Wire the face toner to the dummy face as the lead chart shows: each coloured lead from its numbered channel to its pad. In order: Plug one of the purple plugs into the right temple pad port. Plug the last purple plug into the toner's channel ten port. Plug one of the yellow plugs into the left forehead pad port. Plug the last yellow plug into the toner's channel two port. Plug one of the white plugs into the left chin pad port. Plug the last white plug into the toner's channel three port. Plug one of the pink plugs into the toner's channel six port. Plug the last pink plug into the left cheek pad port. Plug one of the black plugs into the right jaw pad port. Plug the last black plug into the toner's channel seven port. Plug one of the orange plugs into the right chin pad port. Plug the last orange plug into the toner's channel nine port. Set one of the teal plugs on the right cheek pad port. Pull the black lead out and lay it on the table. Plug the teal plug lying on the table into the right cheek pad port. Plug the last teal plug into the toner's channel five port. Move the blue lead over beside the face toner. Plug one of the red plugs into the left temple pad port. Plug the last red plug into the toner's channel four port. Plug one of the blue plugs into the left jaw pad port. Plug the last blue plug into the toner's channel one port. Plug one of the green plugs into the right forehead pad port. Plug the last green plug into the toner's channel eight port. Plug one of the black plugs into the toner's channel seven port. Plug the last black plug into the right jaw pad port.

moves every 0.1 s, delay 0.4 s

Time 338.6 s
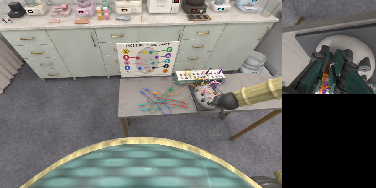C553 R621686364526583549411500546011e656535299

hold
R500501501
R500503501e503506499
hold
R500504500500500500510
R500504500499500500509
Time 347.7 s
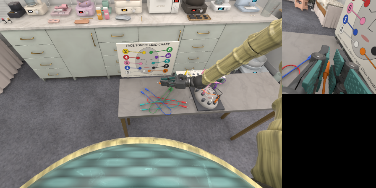C553 R541668399414533539541500591011e620540337

R532472509499519498500e519478472
R531475510496518496500e507471477
R528478511494517494500
R525481512492515493500
R524484512490514492500
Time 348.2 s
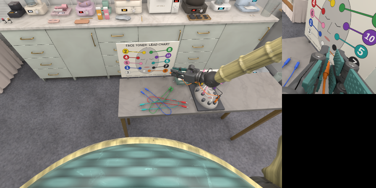C553 R557650404433534566570500571011e635527320

R524487512488513492500
R523488513487513492500
R524489513486512492500
R524490514486511492500
R526492515485509492500
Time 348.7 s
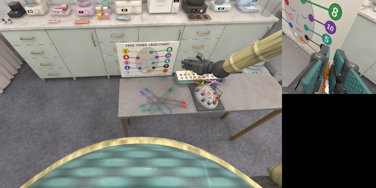C553 R572641410458553574587501549011e627507314

R528493516483507493500
R531494517482505493500
R533495517482502493500
R534497517482501494500e525522500
R534499516482501494500e515522507
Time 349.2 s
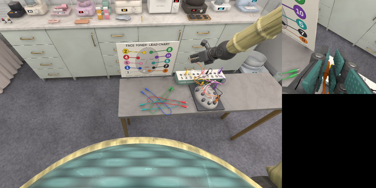C553 R585636416477574564594500534011e615496313

R532501516482500494500e507522514
R533503515483500493500e500523520
R534505515483500493500e493523524
R534507515482500493500e487526529
R533509515482500494500e483529533
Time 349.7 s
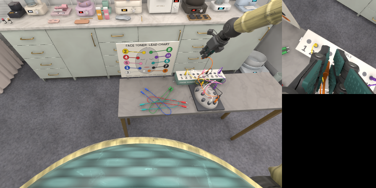C553 R605635425489594532595501530011e627507313

R531512515482500494500e485537533
R530515515482499493500e486547534
R532518514483499493500
R533522513485500494500
R532525513487500494500
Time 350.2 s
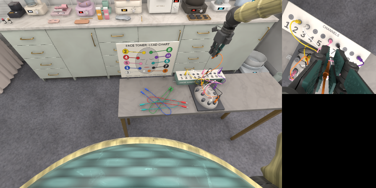C553 R624639433499600498595501530011e622523329

R527529510490499495500
R522533508494499496500e489560518
R514532505497500497500
R507527501
R501517500
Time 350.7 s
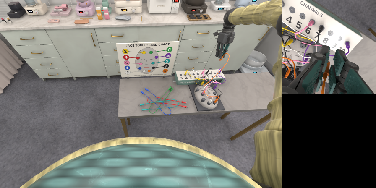C553 R641651439508595471595501530011e612554345

hold
hold
hold
hold
hold
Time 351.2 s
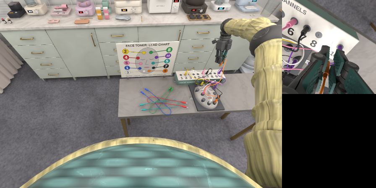C553 R645663440510594468595500530011e610569349

hold
hold
hold
R500500500
R499504500
R498510499
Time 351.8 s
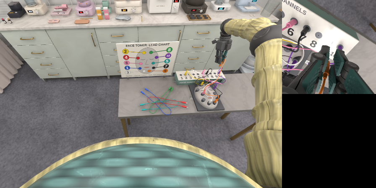C553 R645663440510594468595500530011e610569349

R498522499
R499530500
R499527500
R499518500
R499511499
R499509499
